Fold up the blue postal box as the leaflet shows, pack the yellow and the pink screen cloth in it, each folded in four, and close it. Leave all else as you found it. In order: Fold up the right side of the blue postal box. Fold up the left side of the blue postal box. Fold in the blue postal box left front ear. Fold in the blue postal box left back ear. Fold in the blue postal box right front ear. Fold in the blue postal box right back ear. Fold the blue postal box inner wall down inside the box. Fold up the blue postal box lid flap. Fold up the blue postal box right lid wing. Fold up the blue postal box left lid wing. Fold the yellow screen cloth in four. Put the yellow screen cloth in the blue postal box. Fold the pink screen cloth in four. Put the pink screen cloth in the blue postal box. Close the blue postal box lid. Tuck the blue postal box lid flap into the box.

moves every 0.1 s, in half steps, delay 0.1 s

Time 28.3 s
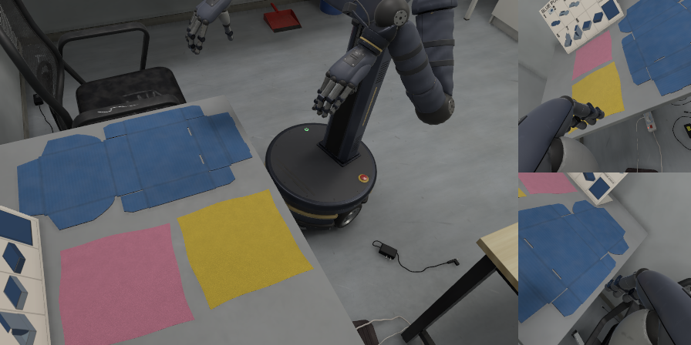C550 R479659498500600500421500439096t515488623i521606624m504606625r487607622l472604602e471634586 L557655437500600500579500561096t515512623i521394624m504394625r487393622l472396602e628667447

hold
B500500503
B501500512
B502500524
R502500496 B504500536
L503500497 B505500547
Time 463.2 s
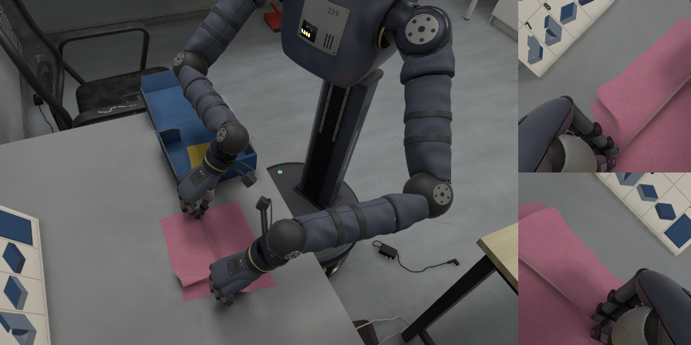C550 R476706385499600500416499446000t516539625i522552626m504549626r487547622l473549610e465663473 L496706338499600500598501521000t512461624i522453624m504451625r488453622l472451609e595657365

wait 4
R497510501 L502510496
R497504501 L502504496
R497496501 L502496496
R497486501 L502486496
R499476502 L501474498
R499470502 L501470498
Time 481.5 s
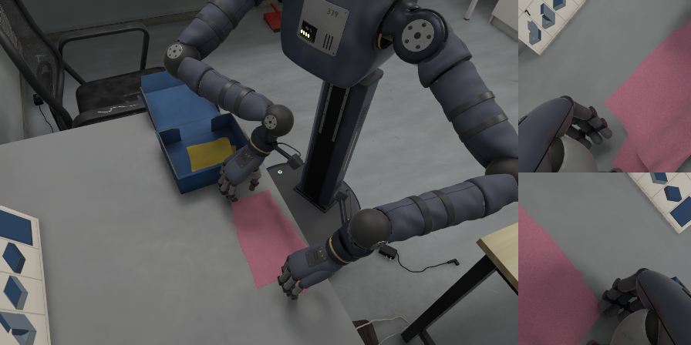C550 R503703399504600508415507448036t515521625i521572625m504572625r487573622l472575609e462650462 L533699340505600498599495514037t515479625i521428626m504428625r487427621l472426609e630642366

R505500493494500504500 L451502519502506505500
R506500491492502503500 L451504519502506505500
R504502491492502503500 L456508519502506505500
R504504491494502504500 L462512519500504504500
R505506493 L473514513500504504500
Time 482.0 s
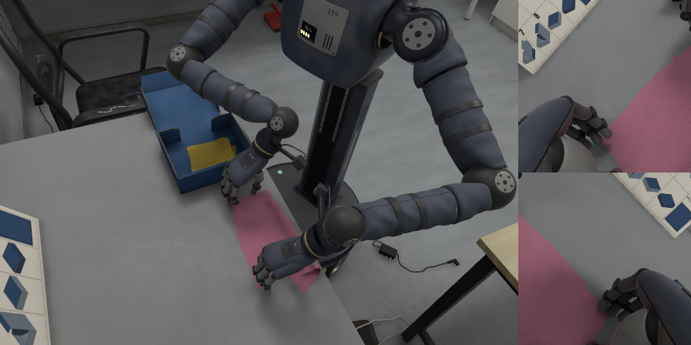C550 R504703396500600502414501449036t515521625i521572625m504572625r487573622l472575609e464651461 L520701346500600500600500509036t515479625i521428626m504428625r487427621l472426609e621649366

R503508497497500501500 L487516506
R500508500497500501500 L497518501
R497508501 L499516502
L499510502
R500502500
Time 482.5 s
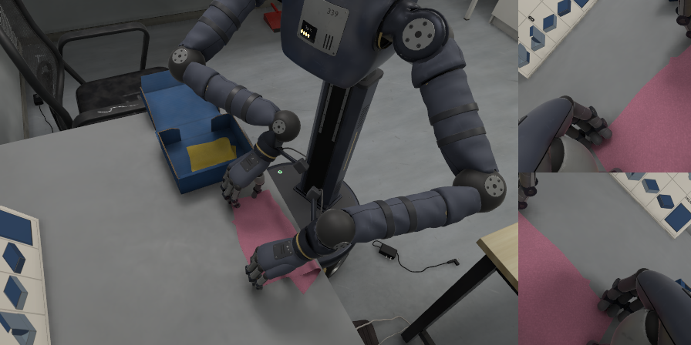C550 R504705396500600500414500449036t515521625i521572625m504572625r487573622l472575609e465652461 L519705346499600500600500508036t515479625i521428626m504428625r487427621l472426609e620651366

hold
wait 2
R500504500 L500502500
R500506500 L500506500
R500508500 L500508500
R502508501 L500508500
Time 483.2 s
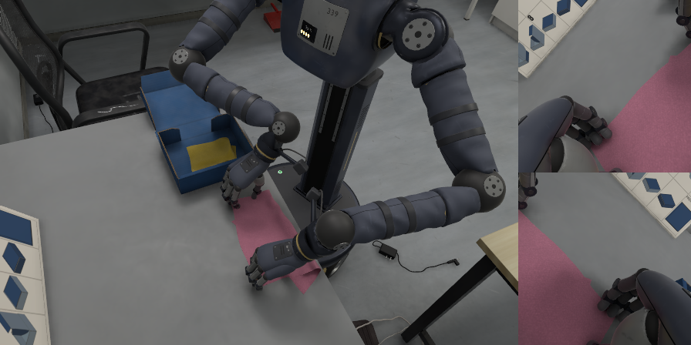C550 R504706396500600500414500449036t515521625i521572625m504572625r487573622l472575609e465652461 L519706346499600500600501508036t515479625i521428626m504428625r487427621l472426609e620652367

R499510502 L502510501t500499500
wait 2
L500512500
hold
L500510500t501499500i500499499
hold
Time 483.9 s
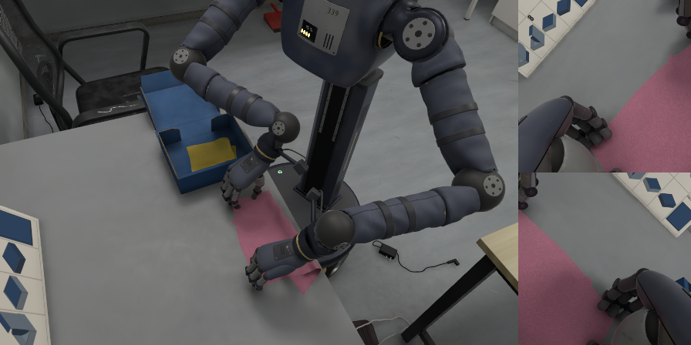C550 R505706396500600500414500449036t515522624i521572625m504572625r487573622l472575609e465653461 L519706346500600500600500508037t515479624i521427625m504428625r487427621l472426609e620652367

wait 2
Rt500504500i500495500m500495500r500494500l500496500 Lt501494500i500503501m500505500r500505500l500506500
hold
Rt500505500i500495500m500495500r500494500l500496500 Li500504500m500505500r500504500l500505500
Rt500505500i500495500m500495500r500494500l500495500 Lt500495500i500506500m500505500r500504500l500505500
Ri500495500m500495500r500494500l500495500 Lt500495500m500505500r500504500l500505500
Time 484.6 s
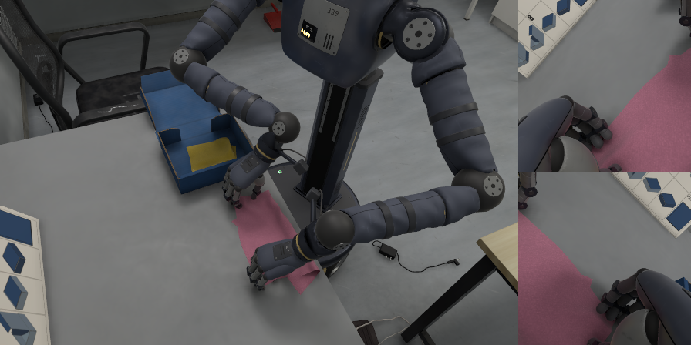C550 R505706396500600500414500449025t515525624i521566625m504565625r487564622l472568610e465653461 L519706347499600500600501508025t515474625i521433626m504435625r487434621l472434609e620652367

Rt500505500i500495500m500495500r500494500l500495500 L500512500t500495500i500505500m500505500r500504500l501505500
Rt500505500i500495500m500495500r500494500l500494500 Lt500495500i500506500m500505500r500504500l501505500
Rt500505500i500495500m500495500r500494500l500494500 Lt500495500i500506500m500505500r500504500l500505500
Rt500505500i500495500m500495500r500494500l500494500 Lt500494500i500506500m500505500r500505500l500504500
Rt500506500i500494500m500495500r500494500l500494500 Lt501494500i500506500m500505500r500505500l500505500
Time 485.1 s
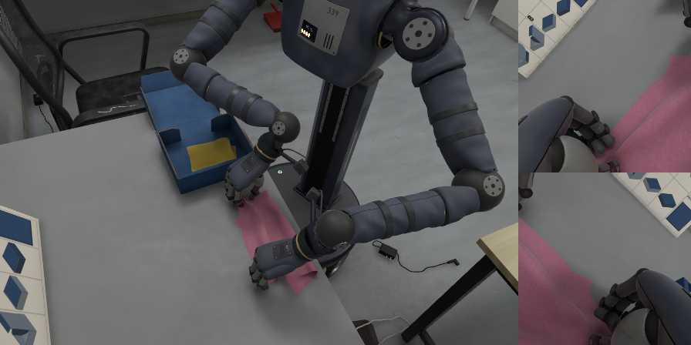C550 R505706396500600500414500449013t514531625i521559626m504558625r487555622l472560610e465653461 L519706347499600500600501508012t514468625i521439626m504442625r487440621l472441609e620652367

Rt501506500i500494500m500495500r500494500l500494500 L503512499t501494500i500507500m500505500r500505500l500505500
Rt501506500i500494500m500495500r501494499l501494500 Lt501494500i500507500m500505500r500505500l500505500
R499510502t500506500i500493499m500495500l501494500 Lt500494500i499508499m500505500r500505500l500505500
Rt500506500i500493499m500494500l500495499 L503512497t500494500i499508498m500505500r500505500l500505500
Rt500507499i499493498m500494499r500499500 Lt500492499i500507498m500506500r500505500
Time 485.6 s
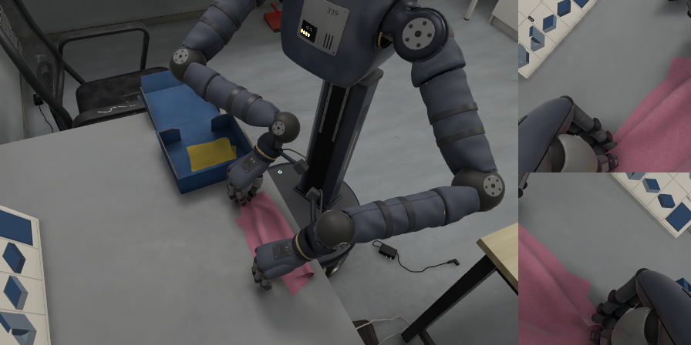C550 R505706396500600499414499449000t515537625i522553626m504552626r488547621l472551609e465653461 L519706347499600500600501508000t515461626i521447626m504449626r487448622l472449609e620652367

Rt501510497i499493498m500496498 Lt500490496i499507497m500503498r501505500
Rt502519493i498489496m501494497 Lt501481493i499512496m501505497
R499510502t503527489i498485494m501492496 L503512499t502473489i498516494m501507496
Ri498485494
hold
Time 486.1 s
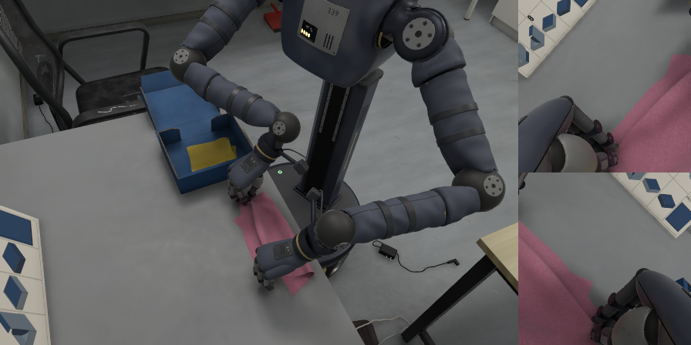C550 R505706396500600500414500449000t515537625i520552626m504551626r488547621l472549609e465653461 L519706347499600500600501508000t516459625i523449626m504451625r488453622l472451609e620652367

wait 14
R499506502 L501506498
R499500502 L501500498
R497492501 L500492500
R497480501 L500482500
R500472500 L500472500
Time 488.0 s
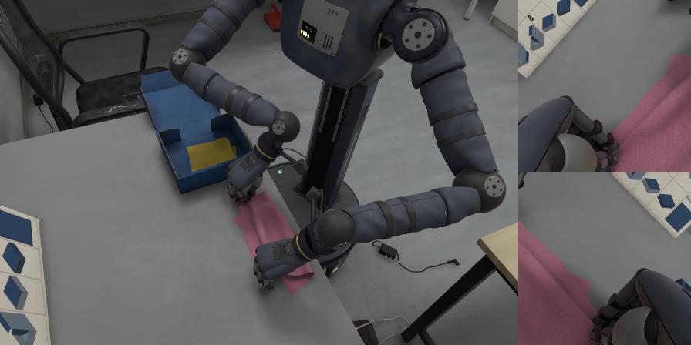C550 R504704396500600500414500449000t514538625i519551626m504551626r488547621l472549609e465652461 L519704346500600501600500508000t516459625i524449626m504451625r488453622l472451609e620651366

R500470500499500502500 L500468500
R500468500499498502500 L501468498499498502500
R498468499499496502500 L501470498498498504500
R494470498498496504500 L498470499498498504500
R493470497 L499470497499496502500
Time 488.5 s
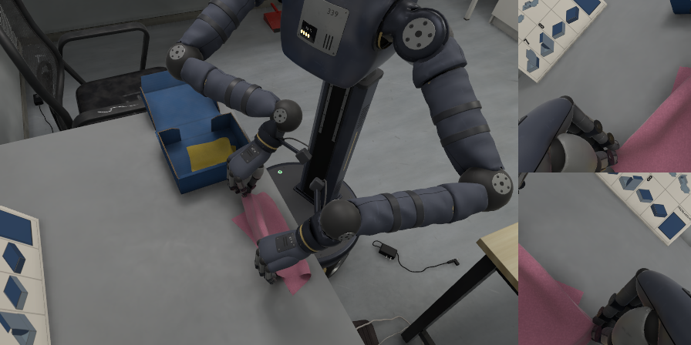C550 R504695395498600499415498447000t514538625i519551626m504551626r488547621l472549609e463648460 L519695346497600500600503509000t516459625i524449626m504451625r488453622l472451609e622648365

R491470496498498504500e492478493 L499470497499496502500
R489472495500496504500 L499472497498498504500
R490474494 L499474497498498504500
R491478494499498502500 L499476497t502476490
R493482497 L499482497499498502500
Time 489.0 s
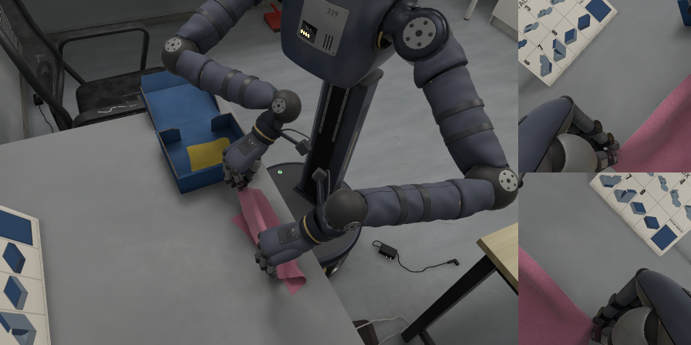C550 R501687394495600498417495445000t514538625i519551626m504551626r488547621l472549609e461644459 L519687345495600499599505512000t516459625i524449626m504451625r488453622l472451609e622646364

R494488498 L498488499
hold
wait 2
L500500500
hold
R499496502500498500500 L500496500
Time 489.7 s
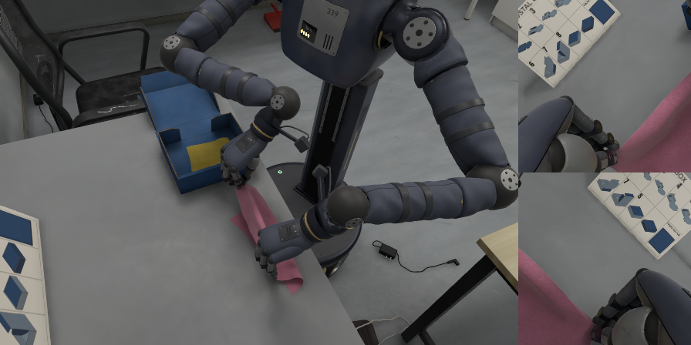C550 R500686393495600499417495445000t514538625i519551626m504551626r488547621l472549609e461643458 L518686345494600499599506512000t516459625i524449626m504451625r488453622l472451609e623645364

R500488500499498502500 L500488500500498500500
R498478499 L501478498499498502500
R498466499498500504500e496472490 L499466497498498504500
R496456498498498504500e491452485 L499456497498498504500
R495452496498498504500e489444485 L497452497498498504500
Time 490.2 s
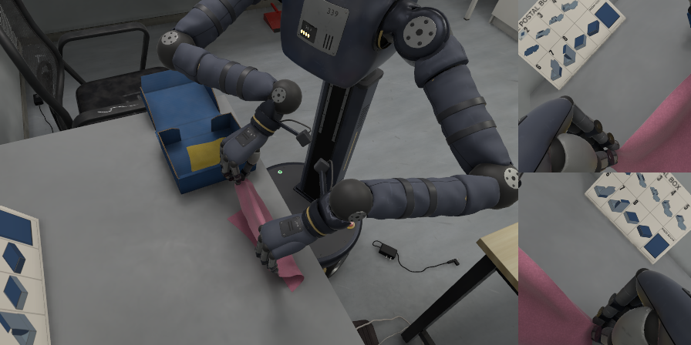C550 R500677393492600497418492444000t514538625i519551626m504551626r488547621l472549609e460637457 L518677345492600497599508514000t516459625i524449626m504451625r488453622l472451609e623643363

R491452494498498504500e488438487 L493450497498498504500
R489452495498498504500e489436489 L491450496498498506500
R487452495498498506500e487436495 L491454496498498506500
R487454495498498506500e491438496 L491456494498498504500
R485456494500498504500e492436499 L489456495498500504500
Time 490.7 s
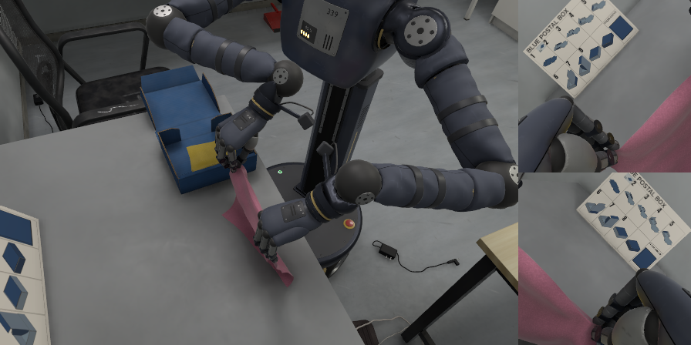C550 R497666391488599495419487443000t514538625i519552626m504551626r488547621l472549609e457619454 L516666344488599496598512516000t516459625i524449626m504451625r488453622l472451609e621640361

R483458493500498504500e493436501 L485458494498500506500e490496494
R478458491498500506500e494436504 L480460492498500506500e478496491
R472456489498500506500e493444508 L474456489498500506500e472494489
R468458487498500506500e491462511 L468458487498500506500
R465460486498500506500e490472513 L463462485498500506500
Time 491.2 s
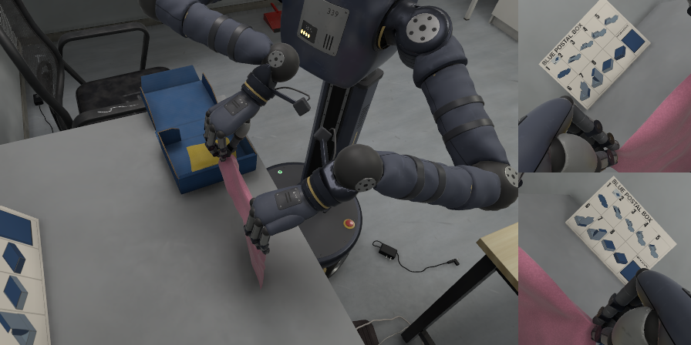C550 R490654388483598494420482442000t514538625i519552626m504551626r488547621l472549609e455604456 L509654341483598494597518515000t516459625i524449626m504451625r488453622l472451609e615639359

R463468485498500506500 L461470484498500506500
R461478484498500506500 L461480484498498506500
R461486484498500506500 L462488482496498505500
R459494483 L459494483496500505500
R459500483497500503500 L459500483
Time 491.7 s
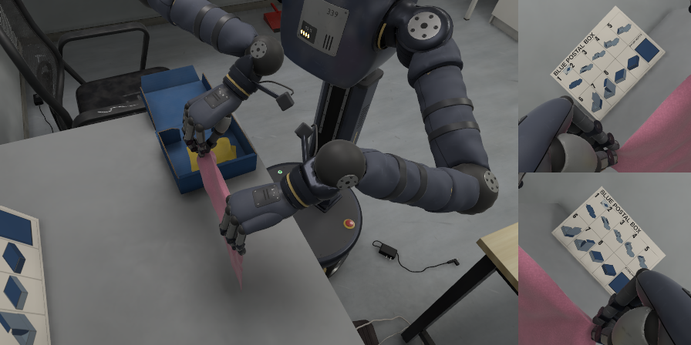C550 R479648384478597492421478443000t514538625i519552626m504551626r488547621l472549609e452601459 L498649336478597492596523515000t516459625i524449626m504451625r488453622l472451609e603639357

R457500483 L457500483499500502500
R456500482499500502500 L456500482499500502500
R453500483499500502500e490494513 L454500481498500504500
R456500482e492504510 L456500482
R459498483498500504500e493510508 L459498483
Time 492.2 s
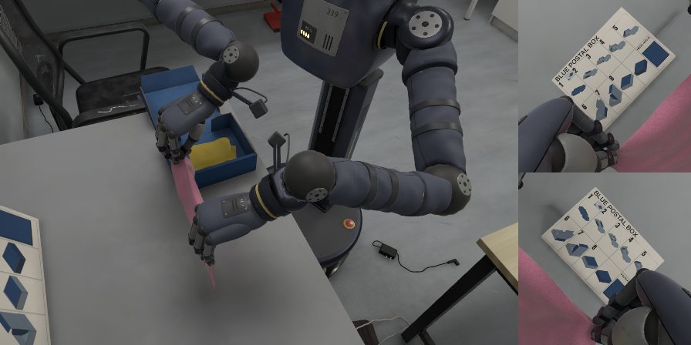C550 R466649378477597491421476443000t514538625i519552626m504551626r488547621l472549609e449602463 L485649331476597491596525515000t516459625i524449626m504451625r488453622l472451609e591639356

R467500486e493512508 L467500486497500501500
R476498490e496504505 L478500491
R487498495 L489500495499500502500
R496500498
L500498500
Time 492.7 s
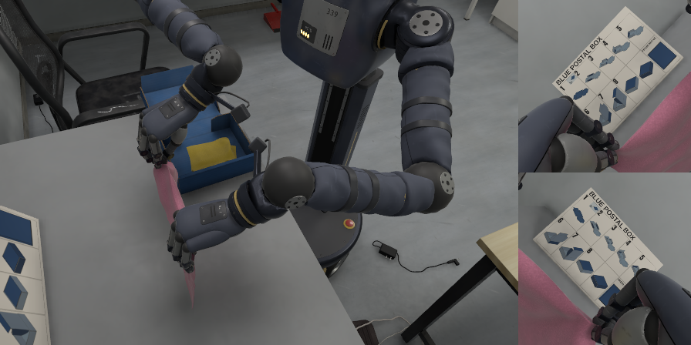C550 R461648376476597491422475443000t514538625i519551626m504551626r488547621l472549609e448603463 L480649329476597491596526515000t516459625i524449626m504451625r488453622l472451609e585639357

hold
hold
L500500500
hold
hold
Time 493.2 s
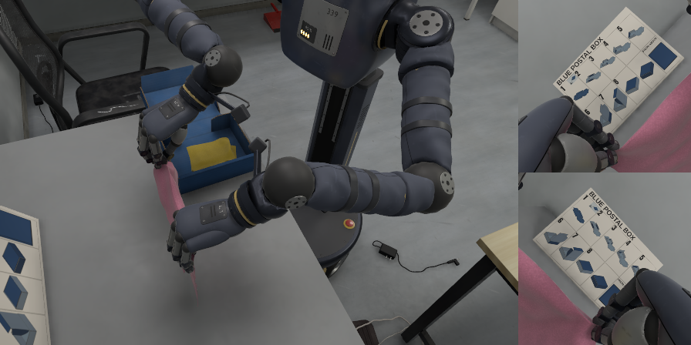C550 R461648376475597491422475443000t514538625i519551626m504551626r488547621l472549609e448603463 L480649329475596491596526515000t516459625i524449626m504451625r488453622l472451609e585639357

hold
hold
hold
hold
hold
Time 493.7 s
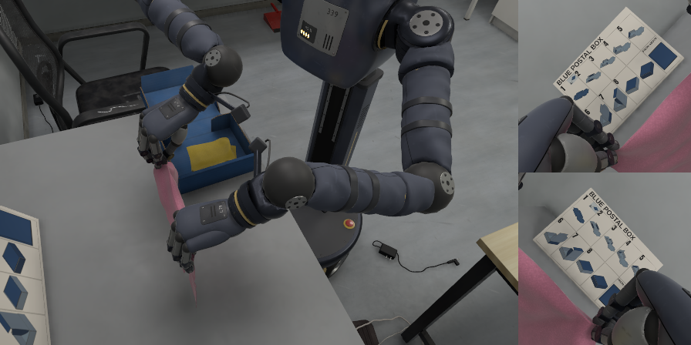C550 R461648376476597491422475443000t514538625i519551626m504551626r488547621l472549609e448603463 L480649329475596491596526515000t516459625i524449626m504451625r488453622l472451609e585639357

hold
hold
R500504500 L500504500
R502510501 L502510501
R506520502 L504520502
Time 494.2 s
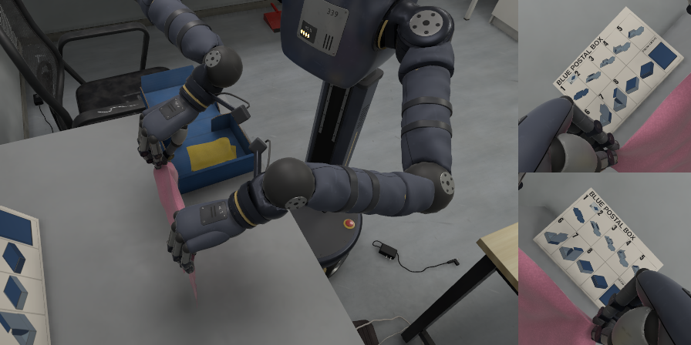C550 R461650376476597491422475443000t514538625i519551626m504551626r488547621l472549609e448603463 L480650329475596491596526515000t516459625i524449626m504451625r488453622l472451609e586639357

R507526505 L507526503
R510526506 L513528505
R514526508 L515526506
R520524508 L520522508
R526520511 L526518511
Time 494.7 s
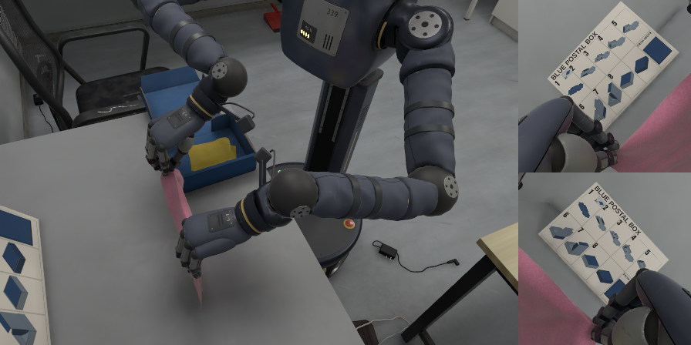C550 R465657378476597491422475443000t514538625i519551626m504551626r488547621l472549609e449608462 L484657330475596491596526515000t516459625i524449626m504451625r488453622l472451609e591643358

R529516514 L530518512
R531516515e505506493 L531516515
R532514513e505504493 L532512513
R532512513501500498500e505504493 L532512513501500498500
R531510515e508506490 L532512513
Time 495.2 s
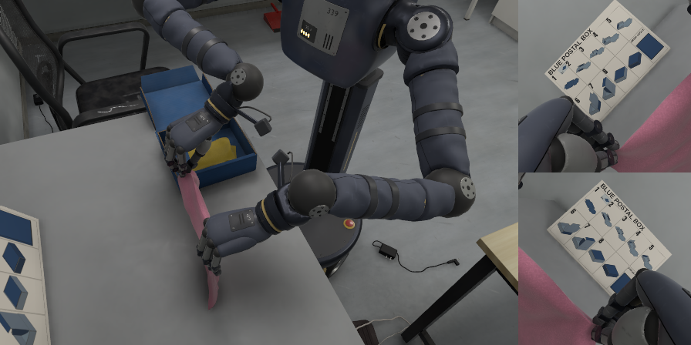C550 R473661381476597491422475443000t514538625i519551626m504551626r488547621l472549609e450610460 L492661334476597491596525515000t516459625i524449626m504451625r488453622l472451609e600645359

R531510515501500498500e506506491 L532508513501500498500
R530512512e510508491 L531510515
R530512512e508508490 L529510514501500498500
R529514514501500498500e508508490 L530514512
R529514514 L530516512503500499500e535496505
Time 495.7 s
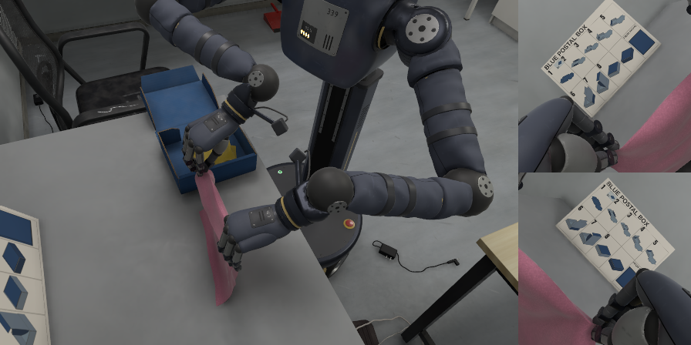C550 R481664385477597491421476443000t514538625i519552626m504551626r488547621l472549609e453612458 L501664337477597491596524515000t516459625i524449626m504451625r488453622l472451609e610646360

R530516512 L528516511
R530518512 L528516511
R527518513503500499500 L529518514501500498500
R527518513 L528518511
R528520511501500498500 L528518511
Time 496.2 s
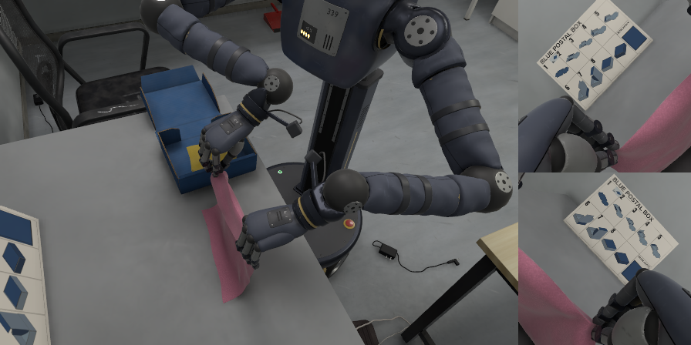C550 R490669388478597492421477443000t514538625i519552626m504551626r488547621l472549609e456615454 L509669341478597492596523515000t516459625i524449626m504451625r488453622l472451609e619644362

R528518511 L528520511501500498500
R527518513501500498500 L528520511
R525520512 L528518511501500498500
R525520512501500498500 L526518511
R528520511 L526520511501500498500
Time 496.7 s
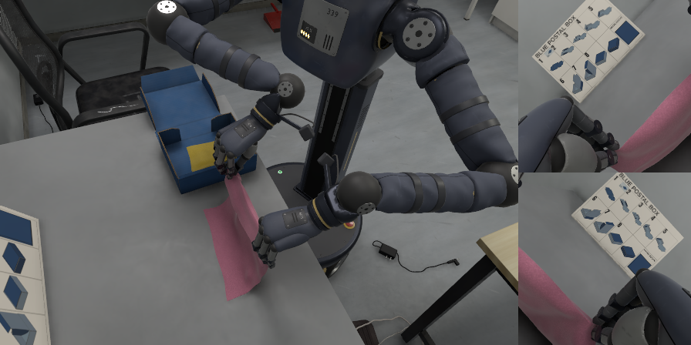C550 R497675392480598492421479443000t514538625i519552626m504551626r488547621l472549609e459620452 L516674344479597492596522516000t516459625i524449626m504451625r488453622l472451609e627643365

R528520511501500498500 L528520511
R525520512501500498500 L528518511501500498500
R527518513501500498500 L527518513502500496500
R527518513501500498500e516526493 L527518513
R527518513501500498500e513540499 L528518511501500498500
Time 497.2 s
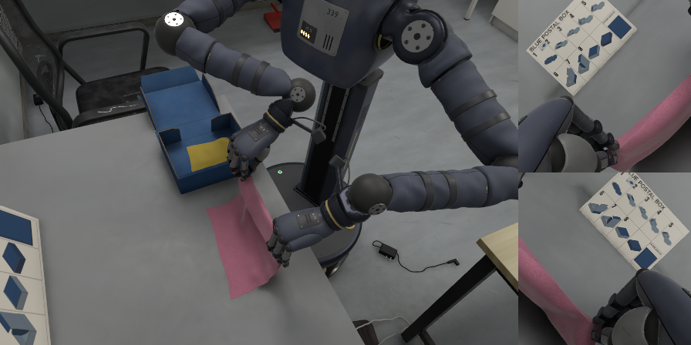C550 R505680395481598493421480443000t514538625i519552626m504551626r488547621l472549609e463626450 L524680347481598493597520516000t516459625i524449626m504451625r488453622l472451609e635639367

R528516511501500498500e517548500 L528516511501500498500
R528516511501500498500e518550503 L528516511
R527516513501500498500e519542501 L530516512501500498500
R527516513501500498500e517520494 L529514514
R529514514501500498500e518502488 L530514512501500498500
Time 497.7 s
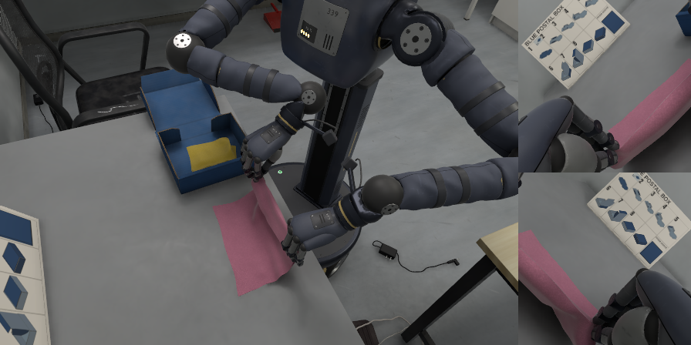C550 R513685398483598493420483442000t514538625i519552626m504551626r488547621l472549609e468636449 L533685351483598493597518516000t516459625i524449626m504451625r488453622l472451609e642633370

R532514513501500498500e519494484 L530514512502500496500
R530514512e519494484 L530514512
R525512512501500498500e516494487 L528512511
R521508511e515494489 L523508512
R518506509501500498500e512496492 L516506509501500498500
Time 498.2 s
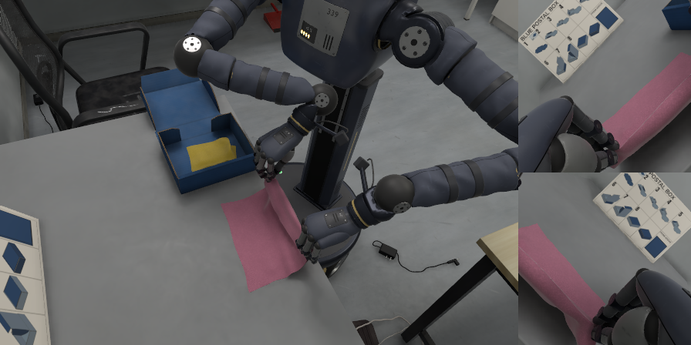C550 R520688401484599494420484442000t514538625i519552626m504551626r488547621l472549609e473635445 L540688354484599494597517516000t516459625i524449626m504451625r488453622l472451609e647625372

R511504505e509498495 L511504505
R506502502
hold
L500500500
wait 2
R496500498 L496500498
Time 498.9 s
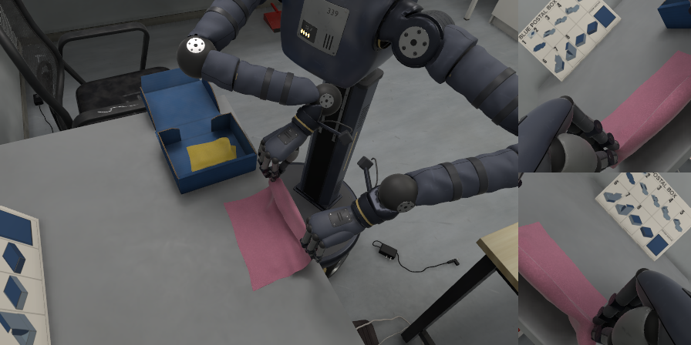C550 R522689402485599494420484442000t514538625i519552626m504551626r488547621l472549609e474635445 L541688354485599494597516516000t516459625i524449626m504451625r488453622l472451609e648623372

R493502497 L493502497500502500500
R489504495501502498500e493512508 L488502493
R485504494e490520513 L482504491501502498500
R481506492501504498500e490518513 L478506491501502498500
R480510492501504498500e488516514 L478508491501504498500
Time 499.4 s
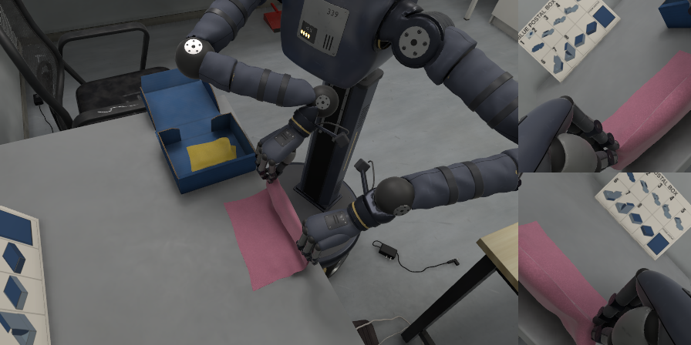C550 R519689401486599495419485443000t514538625i519552626m504551626r488547621l472549609e472638447 L538689353485599495598515515000t516459625i524449626m504451625r488453622l472451609e645630371

R480512492501502498500e490518515 L478510491501504498500
R481514492502502496500e489518517 L478512491499502497500
R483514493502502496500e491520516 L478514491500502496500
R483516495502502496500e491520516 L480514492502502496500
R481518494501504498500 L480516492501502498500
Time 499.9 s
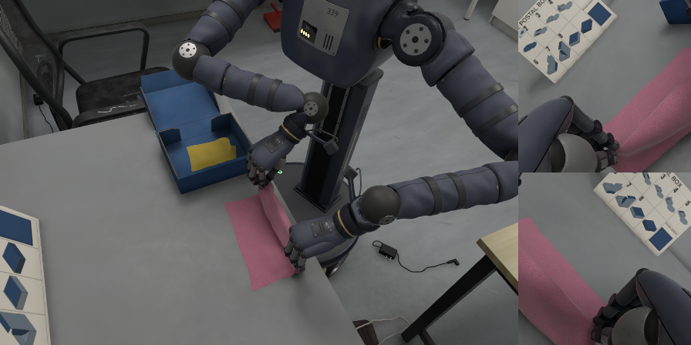C550 R514693398489599497417489445000t514538625i519552626m504551626r488547621l472549609e469643452 L532693350488599496599512512000t516459625i524449626m504451625r488453622l472451609e638639369

R483516493502504496500 L481516492501502498500
R485516494 L481516492502502496500
R485516494500502496500 L481518492502502494500
R485518494500502494500 L480518492500502496500
R485518494502500494500 L481518492500502496500
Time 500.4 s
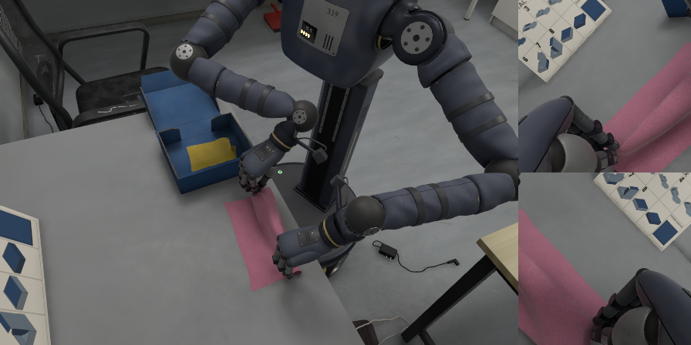C550 R510698397492600498415492447000t514538625i519552626m504551626r488547621l472549609e467645454 L527697348492600498599508510000t516459625i524449626m504451625r488453622l472451609e631645368

R485518494502500496500 L481518492502502494500
R485518494502502496500 L483520493502500494500
R486516497502500496500 L485518494500500496500
R488514497502500496500 L489516495500500496500
R492512499502500496500 L493512497
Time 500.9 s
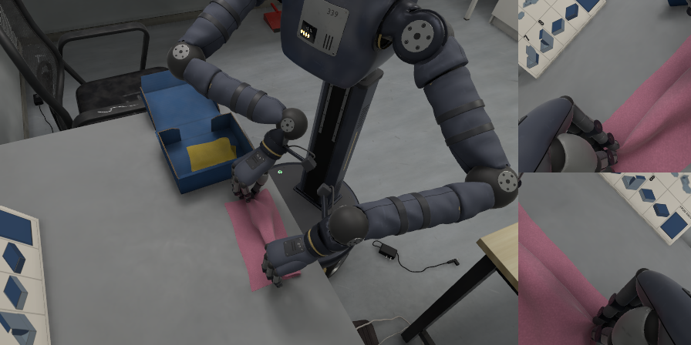C550 R506703395496600499415496447000t514538625i519552626m504551626r488547621l472549609e465646457 L522703346496600499600504509000t516458625i524449626m504451625r488453622l472451609e624650367

R496508498 L494508498501500498500
hold
hold
R499500502
hold
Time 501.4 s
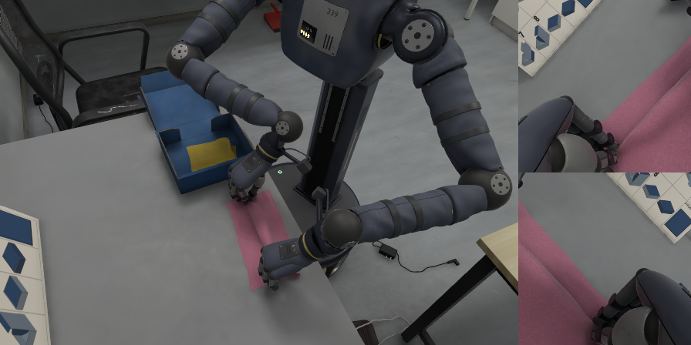C550 R505704395498600500415498448000t514538625i519552626m504551626r488547621l472549609e465647457 L521704346498600500600502509000t516458625i524449626m504451625r488453622l472451609e623651367

hold
R500496500499500502500 L500498500499500502500
R502492501498500506500 L500494500498500506500
R502488501495500511500 L502488501495500511500
R502484501494502515500 L502484501496502516500
